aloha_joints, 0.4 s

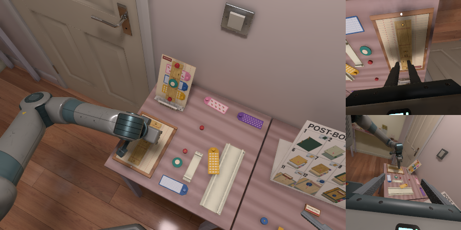R joints 23 49 21 123 -63 90 -41, 459 -292 1117, 25 89 -38, 95 -16 26, 128. L joints 55 39 -63 125 48 -105 82, 565 191 835, 35 6 -94, -19 98 -1, 27. Torso joints 663. Base. Camera 309 -94 1735, 36 26 -89, 59 -81 0
[0.966, 0.678, -1.108, 2.181, 0.837, -1.825, 1.434, 0.21, 0.397, 0.863, 0.358, 2.154, -1.104, 1.562, -0.719, 1.00, 0.663, 0.000, 0.000, 0.000]

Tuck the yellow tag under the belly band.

[1.115, 0.488, -1.252, 2.000, 0.873, -1.815, 1.716, 0.21, 0.396, 0.863, 0.359, 2.154, -1.104, 1.563, -0.720, 1.00, 0.664, 0.000, 0.000, 0.000]
